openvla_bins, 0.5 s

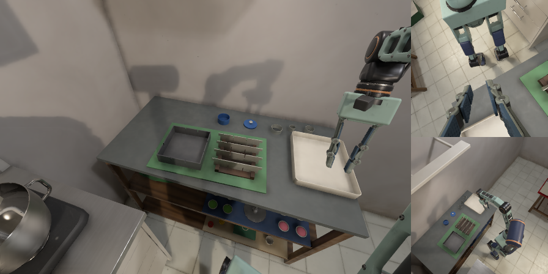R 371 69 465, -11 93 36, -84 -28 46, 31. Base. Head 33 46. Camera 684, 0 -70 -72

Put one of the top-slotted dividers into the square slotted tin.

96 100 196 138 166 189 57 128 128 128 128 128
